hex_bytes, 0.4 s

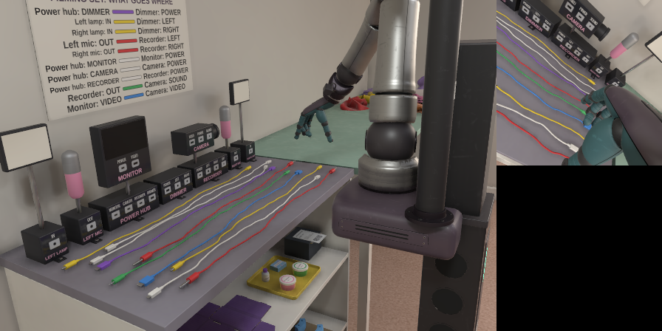R 194 342 1366, 0 100 0, -84 0 54, 83, tips 15 -12 123, 17 106 124, 4 65 114, -15 72 119, -27 84 109. Base. Camera 519, -1 30 95, 100 5 0

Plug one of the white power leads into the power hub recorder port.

8008008008008008004228008008008008008008137D07158167B767281A6FB5EE800800800
